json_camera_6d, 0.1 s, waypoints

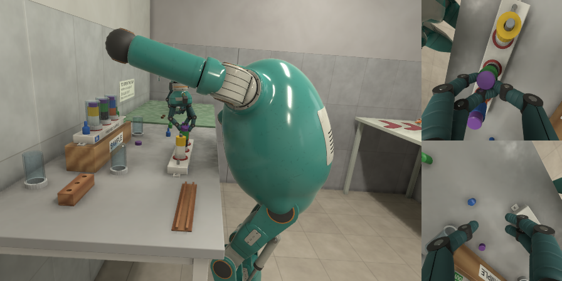R -169 -150 1315, -7 96 28, 80 22 -56, 46, tips 0 -32 145, 12 31 147, -12 31 146. L -117 -52 1087, 2 98 22, -96 8 -27, 4, tips 0 9 142, 12 -28 147, -12 4 139. Base. Camera 386, 7 -96 -28
{"right": {"position": [-0.169, -0.150, 1.315], "rotation": [0.593, -0.185, 0.784, 0.803, 0.217, -0.556], "gripper": 0.046, "thumb": [0.000, -0.032, 0.145], "index": [0.012, 0.031, 0.147], "middle": [-0.012, 0.031, 0.146]}, "left": {"position": [-0.117, -0.052, 1.087], "rotation": [0.280, 0.205, -0.938, -0.960, 0.076, -0.270], "gripper": 0.004, "thumb": [0.000, 0.009, 0.142], "index": [0.012, -0.028, 0.147], "middle": [-0.012, 0.004, 0.139]}, "base": [0.000, 0.000, 0.000]}

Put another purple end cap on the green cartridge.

{"right": {"position": [-0.168, -0.149, 1.315], "rotation": [0.593, -0.185, 0.784, 0.803, 0.216, -0.556], "gripper": 0.046, "thumb": [0.000, -0.032, 0.146], "index": [0.012, 0.031, 0.147], "middle": [-0.012, 0.031, 0.146]}, "left": {"position": [-0.114, -0.041, 1.089], "rotation": [0.281, 0.206, -0.937, -0.960, 0.061, -0.275], "gripper": 0.000, "thumb": [0.000, -0.019, 0.123], "index": [0.012, 0.012, 0.131], "middle": [-0.012, 0.012, 0.134]}, "base": [-0.001, 0.000, 0.000]}
